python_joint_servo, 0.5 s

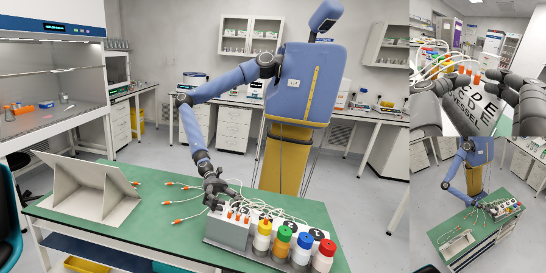R joints 47 54 -84 95 25 6 143, 896 -197 159, 76 65 -2, 64 -75 17, 25, tips 0 -25 158, 15 23 160, -15 24 160. Torso joints 922. Base. Camera 1560 -61 718, -86 -32 -38, -37 93 6
arm.servo_j([0.815, 0.941, -1.473, 1.656, 0.438, 0.112, 2.503])
arm.gripper.move(0.025)
arm.move_thumb(0.000, -0.025, 0.158)
arm.move_index(0.015, 0.023, 0.160)
arm.move_middle(-0.015, 0.024, 0.160)
torso.move(0.922)
base.move(0.000, 0.000, 0.000)

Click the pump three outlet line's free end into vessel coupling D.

arm.servo_j([0.799, 1.010, -1.476, 1.721, 0.455, 0.121, 2.502])
arm.gripper.move(0.024)
arm.move_thumb(0.000, -0.024, 0.159)
arm.move_middle(-0.015, 0.023, 0.160)
